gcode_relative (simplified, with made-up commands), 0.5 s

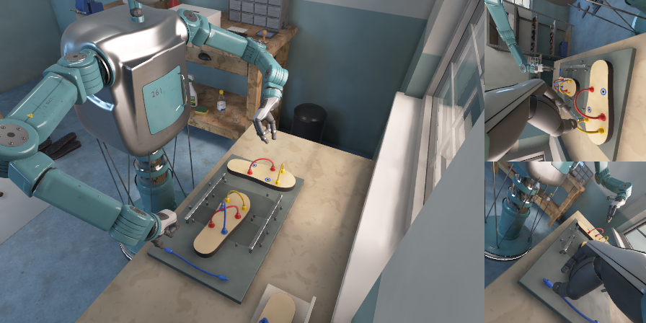R 405 -378 82, 0 0 -100, -1 100 0, 14, tips 15 27 124, 15 67 126, 6 44 74. L 506 98 163, 53 -22 -82, 38 93 -1, 9, tips 15 -30 124, 16 -64 126, 7 -44 74. Base. Camera 806 -745 817, -33 68 -65, 89 46 3

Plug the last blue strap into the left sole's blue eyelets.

T1 G91 G1 X0.1 Y-0.6 Z-4.2 A0.0 B0.0 C0.0 S13.7
T2 G91 G1 X0.2 Y-0.3 Z0.6 A0.0 B0.0 C0.0 S8.9
